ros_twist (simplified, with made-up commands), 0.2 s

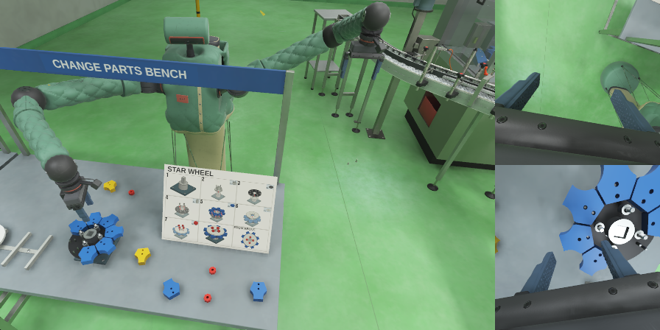R 852 -246 137, -1 6 -100, 96 30 0, 70. L 418 738 514, 0 0 -100, 0 -100 0, 110. Base. Camera 1503 352 970, -75 -2 -66, -5 100 3

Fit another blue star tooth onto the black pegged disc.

right_twist: {linear: {x: -0.009, y: -0.012, z: 0.005}, angular: {x: 0.01, y: 0.00, z: 0.00}}
right_gripper: {position: 0.070}
left_twist: {linear: {x: -0.009, y: -0.017, z: 0.012}, angular: {x: 0.01, y: -0.01, z: 0.00}}
left_gripper: {position: 0.110}
cmd_vel: {linear: {x: 0.052, y: 0.058}, angular: {z: 0.08}}
